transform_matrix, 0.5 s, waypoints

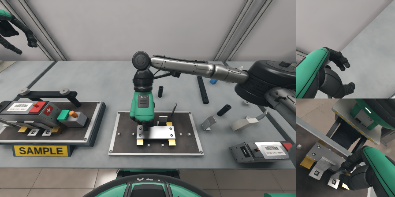R 298 -2 76, -1 -3 -100, -100 3 1, 0, tips 15 39 124, 24 53 125, 6 53 125, -10 43 56, -22 42 51. L 494 437 274, 0 0 -100, -98 17 0, 36, tips 15 -21 124, 24 -72 125, 7 -72 126, -10 -40 66, -22 -39 59. Base. Head 0 45. Camera 135 0 435, 61 0 -79, 0 -100 0
right matrix: -0.027 -1.000 -0.011 0.298 -0.999 0.027 -0.034 -0.002 0.034 0.010 -0.999 0.076; gripper: 0.000; thumb: 0.015 0.039 0.124; index: 0.024 0.053 0.125; middle: 0.006 0.053 0.125; ring: -0.010 0.043 0.056; little: -0.022 0.042 0.051
left matrix: -0.173 -0.985 -0.004 0.494 -0.985 0.173 0.003 0.437 -0.002 0.004 -1.000 0.274; gripper: 0.036; thumb: 0.015 -0.021 0.124; index: 0.024 -0.072 0.125; middle: 0.007 -0.072 0.126; ring: -0.010 -0.040 0.066; little: -0.022 -0.039 0.059
base: 0.000 0.000 0.000
head: 0.001 0.780

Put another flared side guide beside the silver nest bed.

right matrix: -0.026 -1.000 -0.010 0.299 -0.999 0.027 -0.034 -0.002 0.034 0.009 -0.999 0.079; gripper: 0.011; thumb: 0.015 0.031 0.124; index: 0.023 0.061 0.126; middle: 0.006 0.061 0.125; ring: -0.010 0.043 0.058; little: -0.021 0.041 0.052
left matrix: -0.173 -0.985 -0.004 0.494 -0.985 0.173 0.003 0.437 -0.002 0.005 -1.000 0.274; gripper: 0.037; thumb: 0.016 -0.021 0.124; middle: 0.007 -0.073 0.126; little: -0.021 -0.039 0.059
